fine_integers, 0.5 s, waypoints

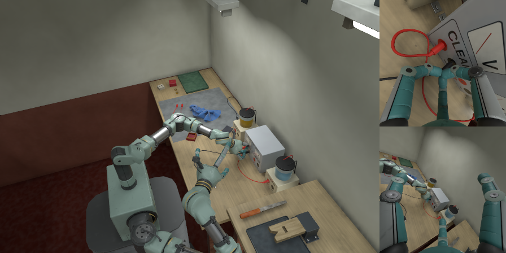R 393 -87 485, 61 79 -7, 79 -61 -1, 142, tips 0 -82 147, 71 41 147, -71 41 147. L 691 242 48, 63 2 -78, 78 3 63, 1, tips 0 5 130, 9 -5 133, -9 -5 133. Base. Camera 149 -752 1285, 16 73 -67, 96 -28 -8
39348,-8676,48492,-17445,-8456,-16165,14210,0,-8182,14668,7069,4080,14674,-7069,4080,14674,69135,24212,4786,17973,18633,6580,141,0,542,12991,907,-461,13343,-924,-502,13330,0,0,0

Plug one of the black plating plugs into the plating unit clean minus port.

39465,-8687,48451,-17454,-8450,-16154,14210,0,-8180,14669,7068,4079,14675,-7068,4079,14675,70422,24225,4734,17957,18607,6611,0,0,242,12791,-193,139,12543,76,98,12530,4,-4,-2
